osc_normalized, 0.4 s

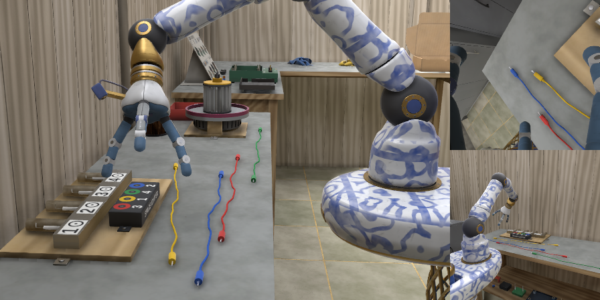R 562 243 173, -8 59 -80, 10 -80 -60, 142, tips 0 -82 147, 71 41 147, -71 41 147. Base. Camera 353 1152 441, 7 -96 -26, -100 -8 0

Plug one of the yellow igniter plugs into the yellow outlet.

[-0.011, 0.036, -0.012, 0.009, 0.006, 0.004, -1.00, 0.000, 0.000, 0.000, 0.000, 0.000, 0.000, 0.000, 0.000, 0.000, 0.000, 0.000, 0.000]
